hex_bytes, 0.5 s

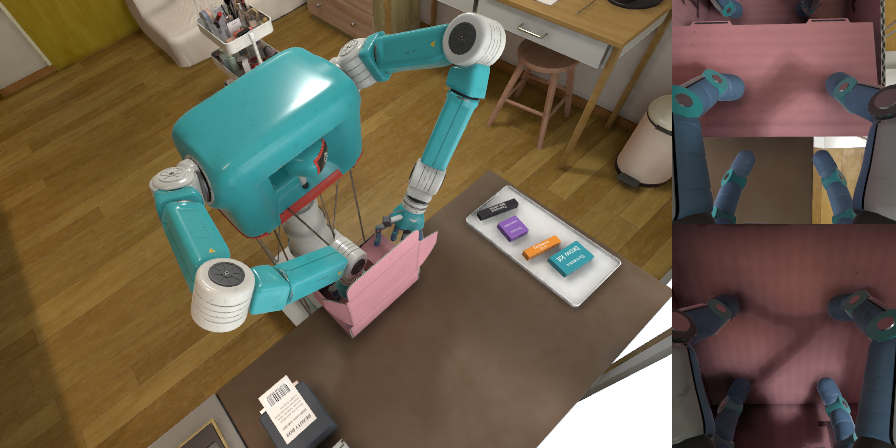R -85 964 415, 0 100 0, 100 0 -10, 83, tips 0 -48 123, 47 0 123, 0 48 123, -49 0 123. L 22 913 526, -39 85 -36, -92 -36 17, 75, tips 0 46 124, 44 0 123, 0 -42 123, -42 0 123. Base. Camera 1739, -12 82 55, 99 14 0

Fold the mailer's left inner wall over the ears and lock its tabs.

80080080080080080054C80080080081080080080080C7F580C8007FC7FC7F48088417C8800C3980071A7D16898007AD80093D7BA93D8007BA800800800
